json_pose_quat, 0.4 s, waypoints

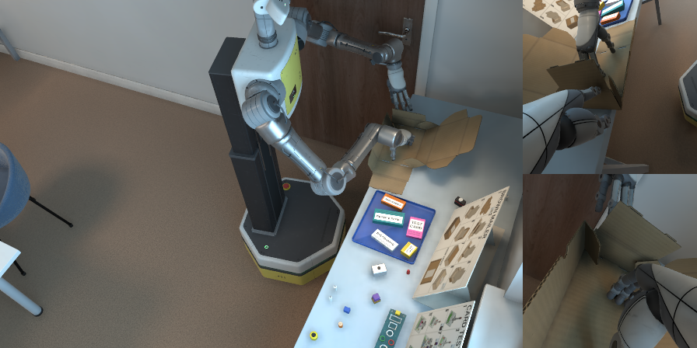R 513 129 797, 1 1 -100, 38 92 1, 85, tips 10 -2 133, 25 98 135, 6 99 135, -11 102 132. L 442 379 861, -12 20 -97, -52 82 23, 58, tips 26 -88 116, 36 -156 103, 6 -170 105, -25 -159 103. Base. Camera 620 -1325 2587, -29 54 -79, 94 29 -15
{"right": {"position": [0.513, 0.129, 0.797], "rotation": [0.004, 0.196, 0.981, 0.007], "gripper": 0.085, "thumb": [0.010, -0.002, 0.133], "index": [0.025, 0.098, 0.135], "middle": [0.006, 0.099, 0.135], "ring": [-0.011, 0.102, 0.132]}, "left": {"position": [0.442, 0.379, 0.861], "rotation": [0.031, 0.278, -0.953, -0.113], "gripper": 0.058, "thumb": [0.026, -0.088, 0.116], "index": [0.036, -0.156, 0.103], "middle": [0.006, -0.170, 0.105], "ring": [-0.025, -0.159, 0.103]}, "base": [0.000, 0.000, 0.000]}

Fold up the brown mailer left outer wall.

{"right": {"position": [0.511, 0.126, 0.783], "rotation": [0.001, 0.197, 0.980, 0.007], "gripper": 0.081, "thumb": [0.010, 0.002, 0.134], "index": [0.025, 0.099, 0.135], "middle": [0.006, 0.100, 0.136]}, "left": {"position": [0.433, 0.397, 0.863], "rotation": [0.030, 0.319, -0.943, -0.087], "gripper": 0.061, "thumb": [0.027, -0.088, 0.116], "index": [0.040, -0.163, 0.090], "ring": [-0.025, -0.160, 0.101]}}
